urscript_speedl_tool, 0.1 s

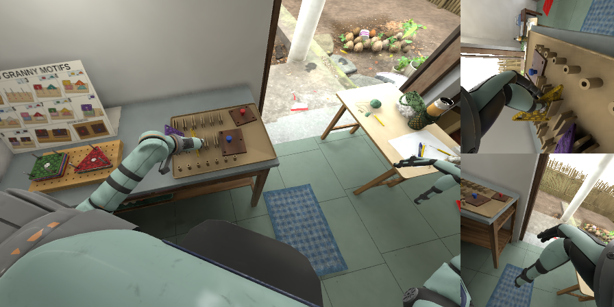R 449 442 177, -43 90 0, 0 0 100, 81, tips 13 -10 103, 18 89 104, 3 90 105. L -150 559 383, -11 82 56, -98 0 -21, 3, tips 13 -31 105, 17 -46 106, 3 -46 106. Base. Head 20 54. Camera 617, -2 85 52, 100 3 0

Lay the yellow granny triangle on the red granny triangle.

speedl(in_tool([0.000, 0.000, 0.000, 0.00, 0.00, 0.00]), a=5) # right
rq_move(0) # right
set_thumb([0.000, 0.000, 0.000]) # right
set_index([0.000, 0.000, 0.000]) # right
set_middle([0.000, 0.000, 0.000]) # right
speedl(in_tool([-0.088, -0.001, -0.122, 0.00, 0.00, 0.00]), a=5) # left
rq_move(255) # left
set_thumb([0.000, 0.000, 0.000]) # left
set_index([0.000, 0.000, 0.000]) # left
set_middle([0.000, 0.000, 0.000]) # left
set_base([0.000, 0.000, 0.00])
set_head([0.00, 0.00])
